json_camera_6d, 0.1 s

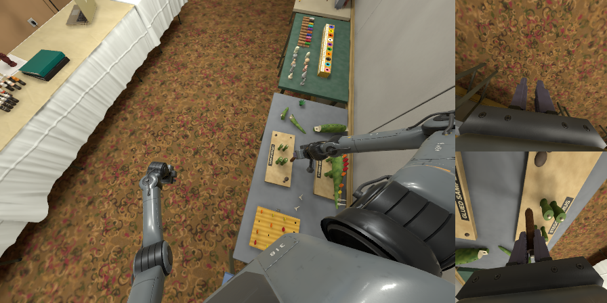R 414 19 903, -3 9 100, -99 16 -5, 16. L -318 156 891, 0 35 94, -7 -93 35, 20. Base. Camera 995, 0 -36 -93
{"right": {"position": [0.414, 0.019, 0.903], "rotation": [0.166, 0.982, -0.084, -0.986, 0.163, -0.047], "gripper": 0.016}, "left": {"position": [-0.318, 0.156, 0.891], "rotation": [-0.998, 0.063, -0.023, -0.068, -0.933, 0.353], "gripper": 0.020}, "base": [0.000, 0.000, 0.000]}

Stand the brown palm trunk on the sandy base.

{"right": {"position": [0.427, -0.029, 0.925], "rotation": [0.059, 0.996, -0.071, -0.998, 0.058, -0.004], "gripper": 0.000}, "left": {"position": [-0.318, 0.156, 0.890], "rotation": [-0.998, 0.064, -0.023, -0.068, -0.933, 0.353], "gripper": 0.020}, "base": [0.000, 0.000, 0.000]}
